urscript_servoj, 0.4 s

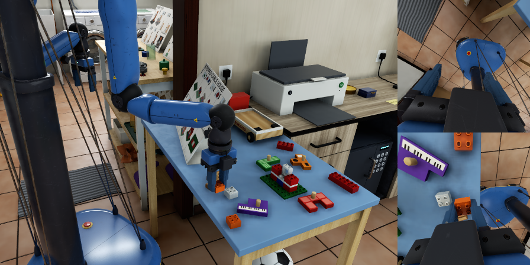R joints 80 -6 103 0 -97 32, 136 -530 53, 0 -1 -100, -93 38 0, 31. L joints 2 -33 145 0 -112 -2, 223 222 173, 0 0 -100, 0 -100 0, 94. Torso joints 713. Base. Camera -544 -950 631, 72 53 -45, 60 -80 3
servoj([1.3920, -0.1066, 1.8058, -0.0014, -1.6942, 0.5653]) # right
rq_move(172) # right
servoj([0.0417, -0.5711, 2.5278, -0.0004, -1.9569, -0.0417]) # left
rq_move(0) # left
set_torso([0.713])
set_base([0.000, 0.000, 0.0000])

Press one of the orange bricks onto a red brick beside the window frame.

servoj([1.2506, 0.0208, 1.8341, -0.0008, -1.8563, 0.7329]) # right
rq_move(253) # right
servoj([0.0401, -0.5701, 2.5275, -0.0004, -1.9578, -0.0402]) # left
set_base([0.000, 0.000, -0.0001])
